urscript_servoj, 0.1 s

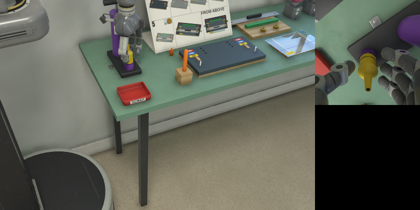R joints 1 44 8 127 -33 12 -19, 455 45 90, 0 0 -100, 65 76 0, 45, tips 0 -35 176, 30 33 178, 0 34 178, -30 33 178. Torso joints 909. Base. Camera 27 -953 792, 37 65 -67, 88 -47 3
servoj([0.0146, 0.7636, 0.1333, 2.2206, -0.5693, 0.2154, -0.3293])
rq_move(179)
set_thumb([0.000, -0.035, 0.176])
set_index([0.030, 0.033, 0.178])
set_middle([0.000, 0.034, 0.178])
set_ring([-0.030, 0.033, 0.178])
set_torso([0.909])
set_base([0.000, 0.000, 0.0000])

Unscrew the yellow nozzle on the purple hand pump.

servoj([-0.0107, 0.7606, 0.1054, 2.2245, -0.4744, 0.2025, -0.2014])
rq_move(212)
set_thumb([0.000, -0.023, 0.176])
set_index([0.030, 0.022, 0.178])
set_middle([0.000, 0.022, 0.178])
set_ring([-0.030, 0.022, 0.178])
